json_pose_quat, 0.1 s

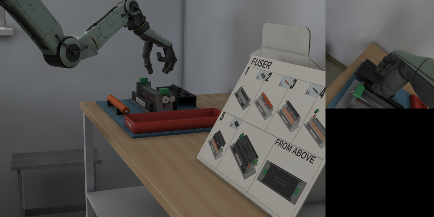R 725 288 136, 1 0 -100, 100 -9 1, 41, tips 19 26 148, 31 87 150, 8 86 150, -14 49 79. Base. Camera -44 -1432 411, 41 89 -22, 91 -42 1
{"arm": {"position": [0.725, 0.288, 0.136], "rotation": [0.004, 0.738, 0.675, 0.004], "gripper": 0.041, "thumb": [0.019, 0.026, 0.148], "index": [0.031, 0.087, 0.150], "middle": [0.008, 0.086, 0.150], "ring": [-0.014, 0.049, 0.079]}, "base": [0.000, 0.000, 0.000]}

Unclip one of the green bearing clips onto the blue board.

{"arm": {"position": [0.692, 0.312, 0.136], "rotation": [0.002, 0.737, 0.675, 0.000], "gripper": 0.042, "index": [0.031, 0.086, 0.149], "middle": [0.008, 0.087, 0.150]}}
